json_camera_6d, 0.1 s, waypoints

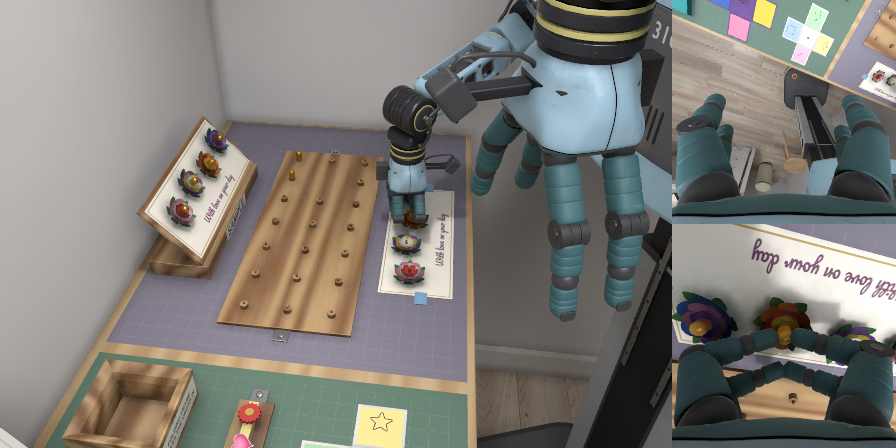R 125 -10 1146, 2 79 62, 5 62 -79, 8, tips 19 -12 108, 19 13 109, -19 6 108, -19 -7 108. L 144 3 434, 2 78 62, -20 -60 77, 112, tips 19 66 131, 19 -66 131, -19 -66 131, -19 66 131. Base. Camera 715, -2 -78 -62
{"right": {"position": [0.125, -0.010, 1.146], "rotation": [0.998, -0.051, 0.026, 0.052, 0.617, -0.785], "gripper": 0.008, "thumb": [0.019, -0.012, 0.108], "index": [0.019, 0.013, 0.109], "middle": [-0.019, 0.006, 0.108], "ring": [-0.019, -0.007, 0.108]}, "left": {"position": [0.144, 0.003, 0.434], "rotation": [-0.979, 0.144, -0.145, -0.204, -0.604, 0.770], "gripper": 0.112, "thumb": [0.019, 0.066, 0.131], "index": [0.019, -0.066, 0.131], "middle": [-0.019, -0.066, 0.131], "ring": [-0.019, 0.066, 0.131]}, "base": [0.000, 0.000, 0.000]}

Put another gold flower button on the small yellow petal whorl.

{"right": {"position": [0.125, -0.007, 1.147], "rotation": [0.999, -0.043, 0.020, 0.042, 0.619, -0.784], "gripper": 0.009, "thumb": [0.019, -0.013, 0.108], "index": [0.019, 0.013, 0.109], "middle": [-0.019, 0.006, 0.108], "ring": [-0.019, -0.008, 0.108]}, "left": {"position": [0.144, 0.002, 0.434], "rotation": [-0.979, 0.144, -0.146, -0.204, -0.604, 0.770], "gripper": 0.112, "thumb": [0.019, 0.066, 0.131], "index": [0.019, -0.066, 0.131], "middle": [-0.019, -0.066, 0.131], "ring": [-0.019, 0.066, 0.131]}, "base": [0.000, 0.000, 0.000]}
